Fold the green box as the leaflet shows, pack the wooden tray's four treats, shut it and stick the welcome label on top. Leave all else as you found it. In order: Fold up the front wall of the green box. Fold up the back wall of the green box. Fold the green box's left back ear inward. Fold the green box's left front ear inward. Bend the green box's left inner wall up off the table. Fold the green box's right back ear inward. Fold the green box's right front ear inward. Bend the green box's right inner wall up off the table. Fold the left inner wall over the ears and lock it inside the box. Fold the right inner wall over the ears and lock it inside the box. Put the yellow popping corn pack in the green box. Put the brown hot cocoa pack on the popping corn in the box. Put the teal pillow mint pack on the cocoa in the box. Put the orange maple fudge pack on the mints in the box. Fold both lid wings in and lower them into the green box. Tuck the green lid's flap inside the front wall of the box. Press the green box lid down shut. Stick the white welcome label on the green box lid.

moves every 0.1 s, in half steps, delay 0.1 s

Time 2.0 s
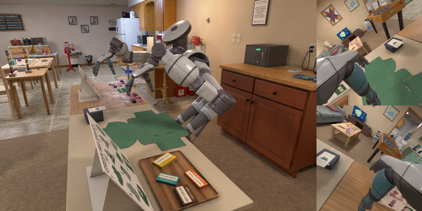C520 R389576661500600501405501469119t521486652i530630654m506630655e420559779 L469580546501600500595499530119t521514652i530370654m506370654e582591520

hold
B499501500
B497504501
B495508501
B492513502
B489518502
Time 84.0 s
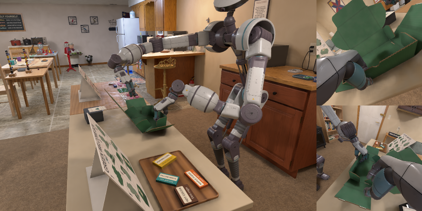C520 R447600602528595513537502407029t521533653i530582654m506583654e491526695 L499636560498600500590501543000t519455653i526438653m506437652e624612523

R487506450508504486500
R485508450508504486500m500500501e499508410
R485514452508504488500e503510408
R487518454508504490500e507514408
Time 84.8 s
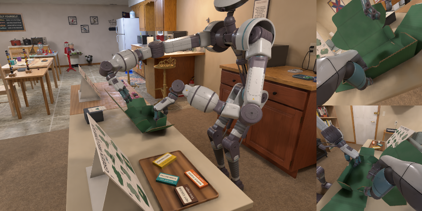C520 R444607585542589519533504406030t521533653i530583655m506583655e493534663 L499636560498600500590501543000t519455653i526438653m506437652e624612523

R496536488
R498518494
hold
hold
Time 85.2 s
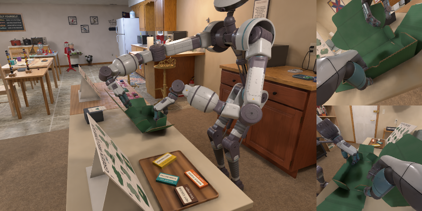C520 R443612583542589519533505406030t521533653i530583655m506583655e494537658 L499636560498600500590501543000t519455653i526438653m506437652e624612523

hold
R506522502
R512540506
R518552510
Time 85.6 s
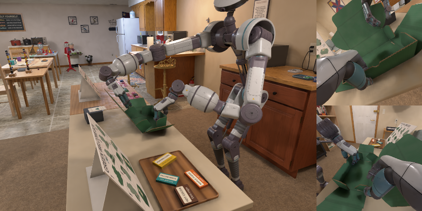C520 R444615584542589519533505406030t521533653i530583655m506583655e494539660 L499636560498600500590501543000t519455653i526438653m506437652e624612523

R518546508t500502500i500498500m500498500e500516524
R514534506t500505500i500495500m500494500e498508518
R508522502t500505500i500495500
R504514502t500505500i500495500m500494500
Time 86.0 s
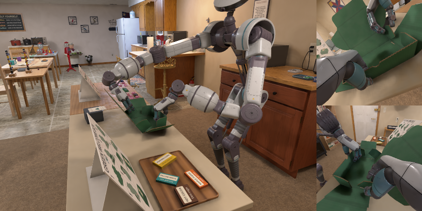C520 R448622585542589519533505406023t521536653i530580655m506579655e494541664 L499636560498600500590501543000t519455653i526438653m506437652e624612523

R504514500t500505500i500495500m500494500
R502514502t500504500i500495500m500494500
R502514502t500505500i500495500m500494500
R502512502t500505500i500495500m500494500
